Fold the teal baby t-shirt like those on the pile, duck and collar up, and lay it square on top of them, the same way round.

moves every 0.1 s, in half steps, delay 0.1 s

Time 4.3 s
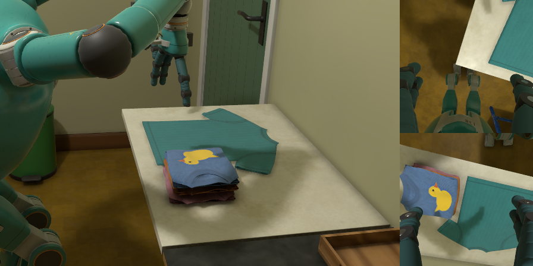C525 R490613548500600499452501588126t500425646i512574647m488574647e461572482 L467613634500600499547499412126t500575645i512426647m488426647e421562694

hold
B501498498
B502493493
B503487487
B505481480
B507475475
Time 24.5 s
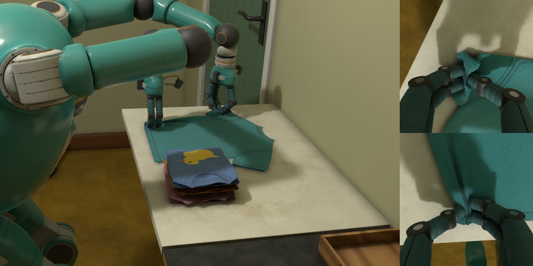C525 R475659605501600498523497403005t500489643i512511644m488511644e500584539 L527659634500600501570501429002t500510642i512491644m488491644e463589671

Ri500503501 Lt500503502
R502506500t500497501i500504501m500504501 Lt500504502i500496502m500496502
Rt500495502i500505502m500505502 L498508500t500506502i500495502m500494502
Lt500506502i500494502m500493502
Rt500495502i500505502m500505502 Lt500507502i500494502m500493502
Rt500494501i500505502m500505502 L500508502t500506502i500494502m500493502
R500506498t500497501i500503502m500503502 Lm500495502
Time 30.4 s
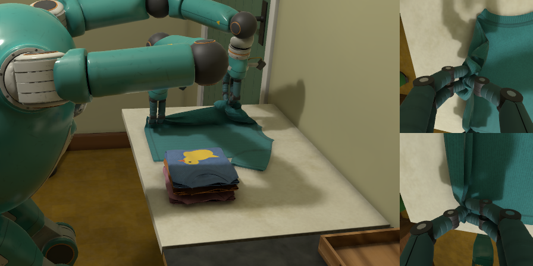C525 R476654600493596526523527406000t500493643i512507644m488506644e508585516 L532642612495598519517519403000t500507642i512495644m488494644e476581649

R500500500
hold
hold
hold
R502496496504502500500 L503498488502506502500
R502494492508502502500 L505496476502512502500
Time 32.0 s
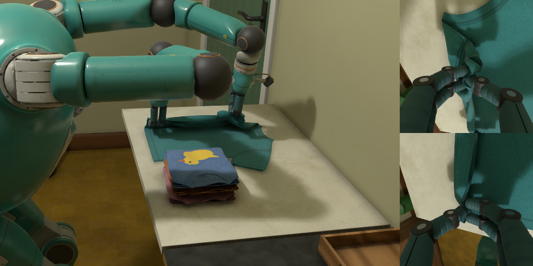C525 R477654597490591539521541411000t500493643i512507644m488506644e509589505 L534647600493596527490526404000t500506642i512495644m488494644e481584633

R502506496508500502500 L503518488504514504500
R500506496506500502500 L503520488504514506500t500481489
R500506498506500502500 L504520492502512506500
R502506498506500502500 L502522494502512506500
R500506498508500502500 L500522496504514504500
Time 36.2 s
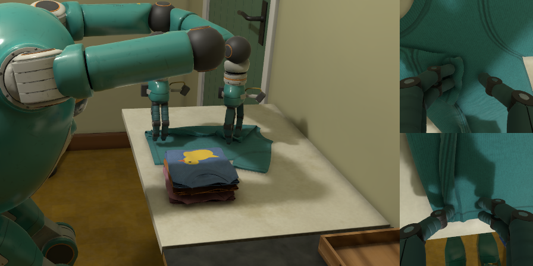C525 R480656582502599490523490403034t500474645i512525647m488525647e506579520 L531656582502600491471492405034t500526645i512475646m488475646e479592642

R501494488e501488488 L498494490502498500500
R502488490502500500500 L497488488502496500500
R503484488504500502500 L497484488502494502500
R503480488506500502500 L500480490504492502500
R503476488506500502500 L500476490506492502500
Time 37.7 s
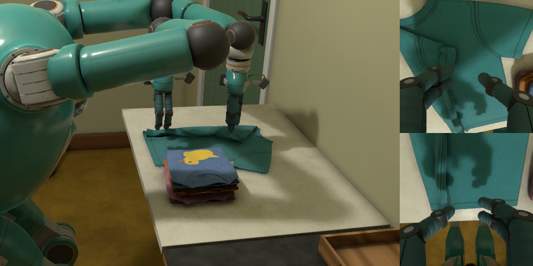C525 R482644575500600500524500403034t500474645i512525647m488525647e507573504 L530644576500600499486499401034t500526645i512475646m488475646e481585633

R504510538494500498500t500505500i500495500m500495500 L502510534498506500500t500495500i500505500m500505500
R504510536494500498500t500504499i500496499m500497499 L501510530498506500500t500496500i500504500m500504500
R504510532t500511496i500491497m500491497 L501510528498506500500t500498501i500504501m500504501
R503510530496500498500t500503500i500496500m500496500 L499510526498506500500t500495499i500504499m500504499
R503510528496500498500t500501502 L499508524498506500500t500498500i500502500m500503500
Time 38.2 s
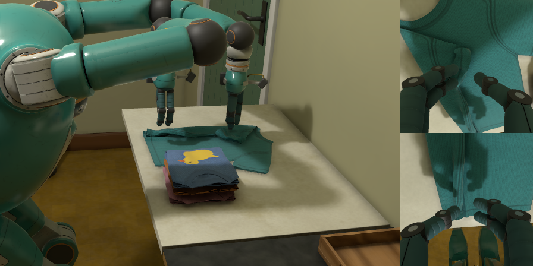C525 R483647584501600495524495403014t500485643i512516645m488516645e506575516 L531647584500600498480498402021t500519645i512481647m488481647e480586640

R501508526496500498500t500499503i500499502m500499502e492500534 L501510522498506500500t500496499i500504499m500504499
R501508522496500498500t500499501i500500501m500501501e491498530 L501510518498506500500t500489496i500509497m500509497
R503508518496500498500t500507497i500494498m500494498 L501508514498506500500t500499500i500501500m500501500
R503508516496500500500t500503500i500497500m500497500 L501508514498506500500t500496499i500503499m500504499
R501508514496500500500t500504499i500497499m500497499 L501508512498506500500t500503503i500499502m500499502
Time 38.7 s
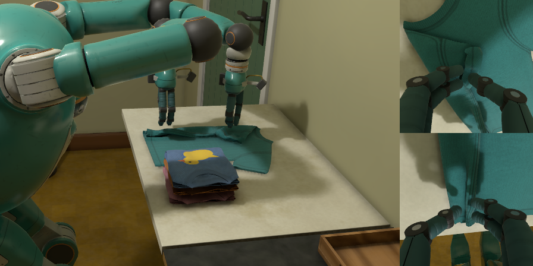C525 R484649590502600491523490403010t500487644i512513646m488514646e504576525 L531649589500600496474496403008t500512643i512487645m488487645e478588645

R500510508496500498500t500509497i500493498m500493498 L500508508500506500500t500497500i500502500m500502500
R500508504496500498500t500501500i500499500m500499500 L500508504500506500500t500502502i500500502m500499502
R500508502t500505498i500495499m500495499 L500508502t500502501i500500501m500499501
R500508502t500495503i500503502m500503502 L500508500
R500508500t500495502 L500508500
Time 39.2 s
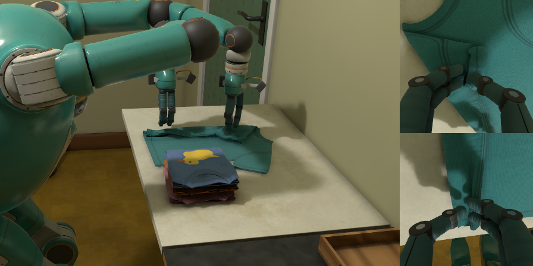C525 R484652592503599487523487404000t500492643i512508645m488509645e503577529 L531651591499600495470495405009t500513645i512487647m488487647e478590646

R500508500 L500508500
R500508500 L500508500
R500506500 L500506500
R500504500 L500504500
hold
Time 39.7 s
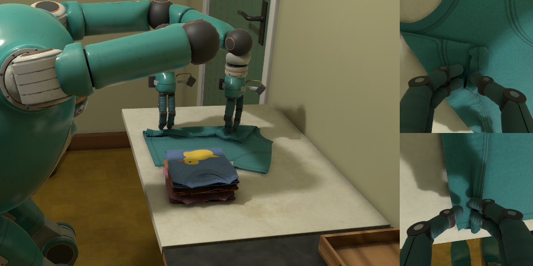C525 R484653592503599488523487404008t500487645i512512647m488512647e503578529 L531653591499600495470495405010t500514645i512487647m488487647e478591646

hold
hold
R500502500 L500504500
R500506498 L500506500
R500508498 L500508500498500502500
R502510498 L500510498
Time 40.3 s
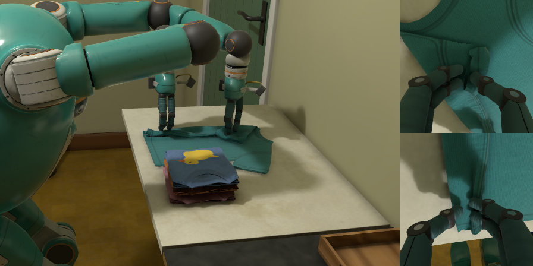C525 R484654592503599488523487404008t500487645i512512647m488512647e503579529 L531654591499600495470495405010t500514645i512487647m488487647e478591646

R502510498 L500510498
R500510498 L500510500
R500508498 L500508500
R500506500 L500508500
R500504500502500498500
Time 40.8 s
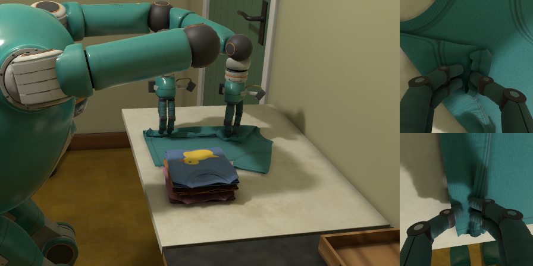C525 R484657591503599488523487404008t500487645i512512647m488512647e504580529 L531657591498600495470494405010t500514645i512487647m488487647e478593646

hold
R502500500500500500500
hold
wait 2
R500502500 L500502500
hold
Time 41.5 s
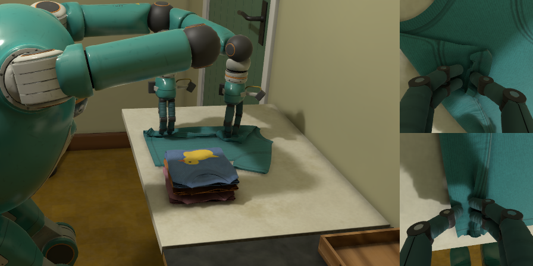C525 R485657591503599488523488404008t500487645i512512647m488512647e504580529 L531657591498600495470494405010t500514645i512487647m488487647e478593646

R500504500 L500504500
R500504500 L500504500
R500504498 L500504500
L500504500
R500502500 L500504500
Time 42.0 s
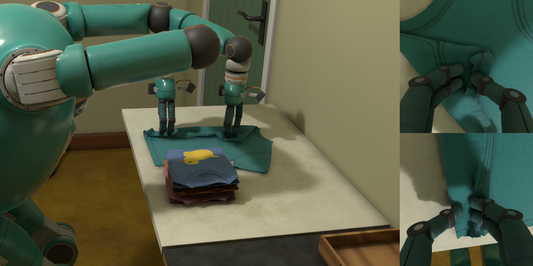C525 R484658591503599488523488404008t500487645i512511647m488512647e504581529 L531658591498600495470494405010t500514645i512487647m488487647e478593646

Ri500501500 L500504500t500501500i500499500
hold
R500502500
Lm500499500
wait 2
Ri500501500 Lt500501501
hold
R500504500494500498500 L500504500496502502500
R500504502486500497500 L500504500492502504500
R500502502486500497500
Rt500498501i500503501m500503501 Lt500503500i500497500m500497500
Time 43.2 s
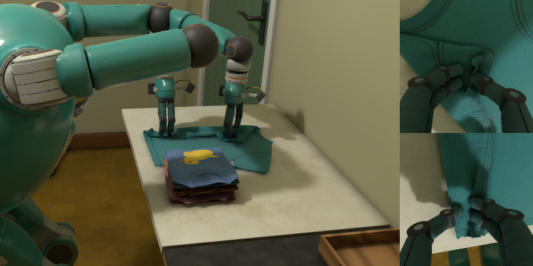C525 R484658591504598483523483404008t500487645i512512646m488512646e503581532 L531658591497600492470491405010t500514646i512487647m488487647e478594647

R500502498502500502500t500497501i500504501m500503500
R502504498506500502500t500495501m500505500 L498504500502500500500t500504500i500496500m500496500
R502504498508500502500t500494501i500504500m500505500 L498504500504500498500t500505501i500495501m500495501
R500502498508500502500t500493501i500504500m500505500 L498504500504500498500t500506501i500494501m500494501
R500502498506500502500t500492501i500506500m500506500 L498504500504500500500t500507501i500493501m500493501
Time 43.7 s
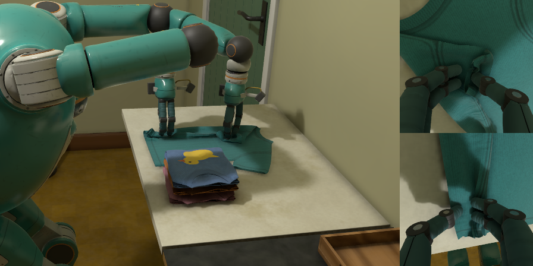C525 R484658591504599484523484404012t500486645i512515647m488515646e503581531 L531658591497600492470492405015t500517645i512485646m488485646e478594647

R502502500504500502500t500492501i500506501m500506501 L498504502504500500500t500507500i500492501m500492501
R502502500504500502500t500491501i500507501m500507501 L498506502t500507500i500491501m500492501
R502504500504500502500t500491500i500504500 L498504502502500500500t500506500i500491501m500491501
R500504500504502502500t500492501i500502500m500501500 L498504502504500500500t500505500i500491501m500492501
R500502500504500502500t500491501i500502500m500501500 L498506502t500502500i500491501m500491501
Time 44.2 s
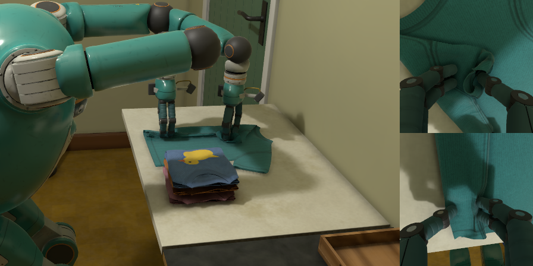C525 R484658591503599489524489404028t500477645i512522647m488523647e504581528 L530658590498600495469495405031t500526646i512478646m488478646e478593646

R502502500504500500500 L498506502t500499500i500492501m500492500
R502504500t500492501i500503500m500503500 L498504502502498500500t500501500i500492501m500492500
R500504500502500502500t500494500 L496504504t500501500m500493500
R500504500502500502500t500493500i500504500m500504500 Lt500503500i500492500m500493500
R502504502502500500500 L498506502i500494500m500495500
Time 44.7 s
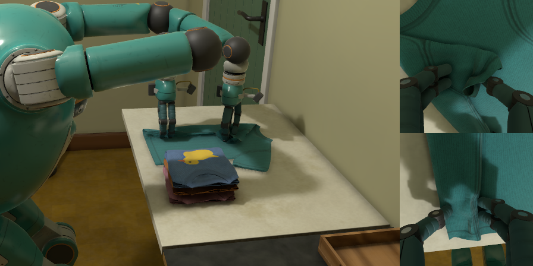C525 R484658591502600492523492403038t500470645i512525647m488525647e505582526 L530658590499600497470497405041t500528646i512470647m488469646e478593646

R502504502502500500500t500494501i500504500m500504500 L498506502502500500500t500504500i500493500m500495500
L498504502
R500502500502500500500t500494501i500504500m500504500 L498504502t500504500i500494501m500496501
L498504502
R500504500t500494500i500504500m500504500 L498504502t500504500i500494501m500496501
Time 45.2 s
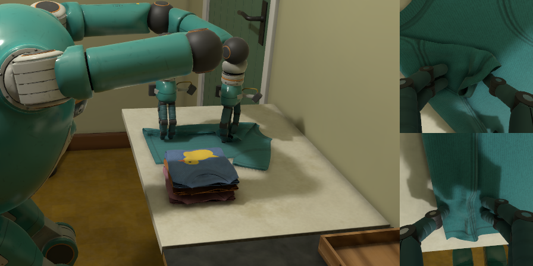C525 R484658591502600494523494403047t500466645i512530647m488530647e505582525 L529658590499600498470498405051t500532646i512465646m488464646e478593646

R500504500500500502500t500495500 L498504502502500500500
R502504500502500502500t500494500i500504500m500504500 L498506504t500504500i500494500m500496500
R502502500t500494500 L498504502
L496504502i500497500
R500502502
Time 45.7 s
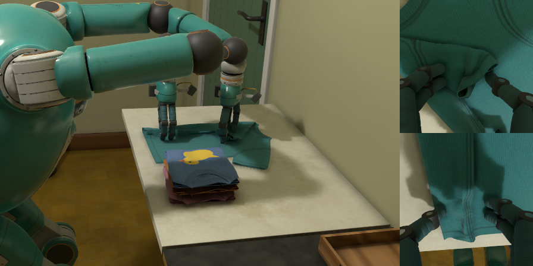C525 R484659591501600496523496403057t500461645i512534647m488535647e506582524 L529658591500600499470499405060t500537646i512460646m488461647e478593646

Rt500496501i500499500m500499500 Lt500498500i500500501m500501500
Rt500503500i500497499m500497499 Lt500493499i500504500m500505500
Rt500508500i500494499m500494499 Lt500489498i500508499m500508499
R500504500t500511499i500492499m500492499 Li500509499m500508499
Lm500507500
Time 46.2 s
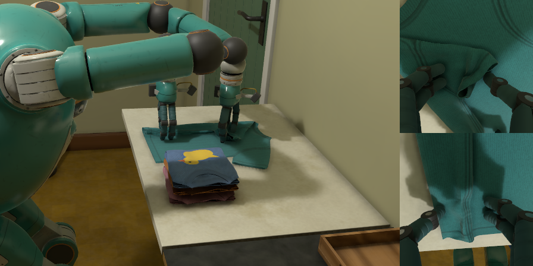C525 R484659591501600496523496403054t500461645i512532646m488533646e506582524 L528658591500600499470499405052t500532645i512462646m488463646e478592646

Lt500498500
Rt500503500i500496500m500497500 Lt500499501
Ri500498500 Lt500500501
Rt500501500
Rt500500501 Li500501501
Lt500501501
hold
R502502498500500500500t500499501i500501501m500501501 Lt500502500i500500501m500500501
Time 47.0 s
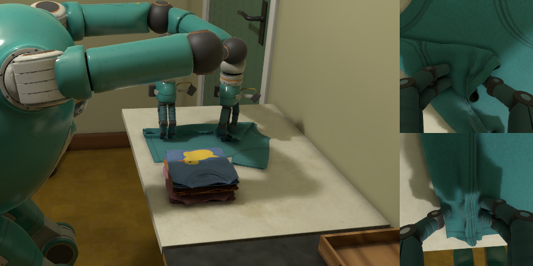C525 R484659591501600496523496403038t500470645i512525646m488525646e506582524 L528658591500600499470499405042t500528645i512468646m488469646e478593646

R502502496502500500500i500502501m500502501 L500504496t500502500i500501500
Rt500493501i500511501m500511501 Lt500510500i500494500m500493500
R502502496t500494500i500509500m500509500 L498504494500500502500i500496500m500495500
R502504496t500493500i500510500m500510500 Lt500509500i500493500m500492500
R502504496t500494500i500507500 L500504498t500504500
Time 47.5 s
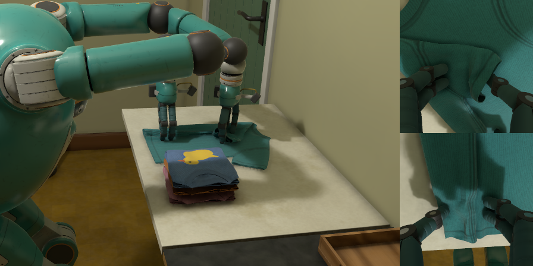C525 R484659590501600497523497403051t500465646i512533647m488534647e506582523 L528658590499600500470500405055t500537645i512465646m488465646e478593646

R502502496500500500500t500489500i500510500m500509500 L500504498t500507500i500489500m500489500
R504502496t500492500i500506500m500505500 L498504496t500502500i500494500m500494500
R504502496t500487499i500511499m500511499 Lt500507500i500487500m500487500
R502502496502500500500t500493500i500506500m500506500 L500504498t500501500i500493500m500493500
R502502498t500489499i500508499m500510499 L500504498t500507500i500488500m500488499
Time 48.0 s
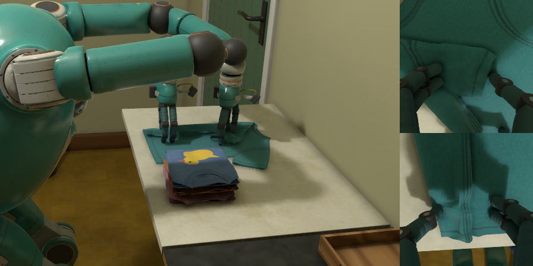C525 R485659589501600498523497403072t500455645i512544646m488544646e506582521 L528658589499600500470500405073t500544645i512454646m488454646e478593645

R502502498t500492500i500503500m500505500 L500504498t500505500
Rt500495500m500504500
R500502498t500503500 L500504500m500497500
Rt500509501i500496501m500497501 Li500499500m500500501
Rt500514500i500492500m500492500 Lt500495500i500502501m500504501
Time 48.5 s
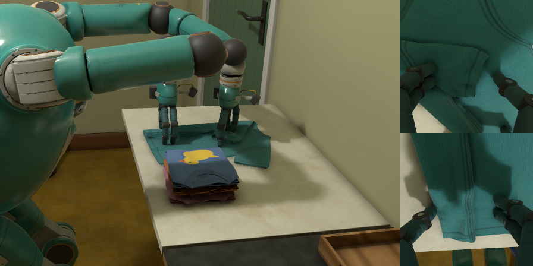C525 R485659589501600498523498403083t500449645i512548646m488549646e507582520 L528658588499600500470500405086t500549645i512446646m488445646e479593644

Rt500517500i500488500m500487500 Lt500490500i500508501m500510501
Rt500515499i500488500m500487500 Lt500482499i500515501m500516501
Rt500511498i500489499m500488499 Lt500477496i500521499m500521499
Rt500507499i500490499m500490499 L498504500t500484497i500516499m500516499
Lt500486497i500516498m500516498
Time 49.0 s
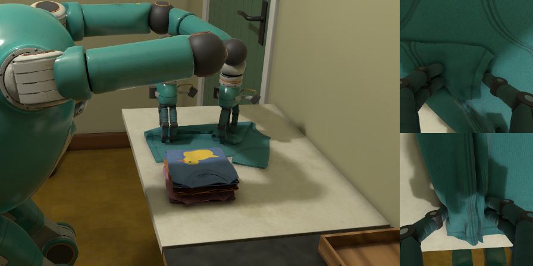C525 R485659588501600498523498403048t500469644i512534646m488534646e507582520 L528658588500600500470500405049t500528643i512461646m488462646e479592644

Ri500496500m500496500 Lt500493500i500511499
Rt500500501i500497501 Lt500498501i500507500m500506500
Lm500503501
Rt500499501i500499501m500499501 Lt500501502i500502501
Lt500501502i500501501
Lt500501501
hold
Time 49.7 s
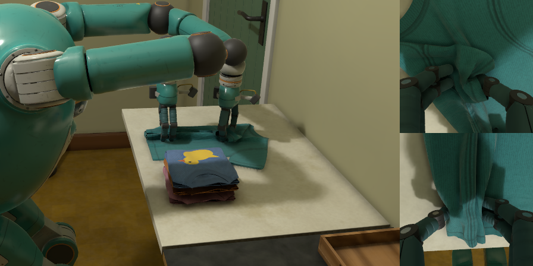C525 R485659588501600498523498403042t500471645i512529647m488529646e507582520 L527658588499600500470500405031t500521645i512473646m488473646e479593645

hold
R500500500t500497500i500502500m500502500 L500500500t500506501i500496501m500496501
R500496500502500502500t500491500i500508500m500508500 L500496500500500500500t500519502i500486501m500486501
R500490500t500487500i500513500m500513500 L500492500t500527501i500479501m500478501
R500486500502500502500t500488500i500512500 L500490500t500523500i500480500m500479500
R502484500t500493500m500507500 L500486500m500488499
R502484500502500500500 L500484500i500495499
